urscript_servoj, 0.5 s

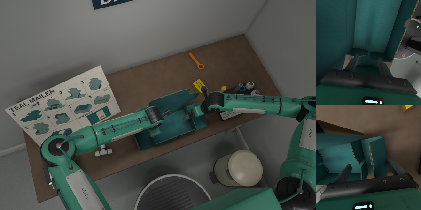R joints 66 56 -93 113 72 -62 60, 499 -225 54, 7 22 -97, -1 -97 -22, 107. L joints 86 19 -111 102 81 -69 -4, 505 22 83, 0 0 -100, -100 0 0, 59. Torso joints 700. Base. Camera 270 161 1163, 30 -19 -94, -36 -93 8
servoj([1.1564, 0.9742, -1.6221, 1.9714, 1.2490, -1.0782, 1.0461]) # right
rq_move(6) # right
servoj([1.5011, 0.3373, -1.9349, 1.7827, 1.4115, -1.2106, -0.0782]) # left
rq_move(118) # left
set_torso([0.700])
set_base([0.000, 0.000, 0.0000])

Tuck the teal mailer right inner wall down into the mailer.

servoj([1.0941, 1.0638, -1.5514, 2.1231, 1.0249, -0.7860, 1.2564]) # right
rq_move(28) # right
servoj([1.4903, 0.3350, -1.9421, 1.7750, 1.4059, -1.2027, -0.0812]) # left
rq_move(117) # left
set_base([0.000, 0.000, 0.0004])
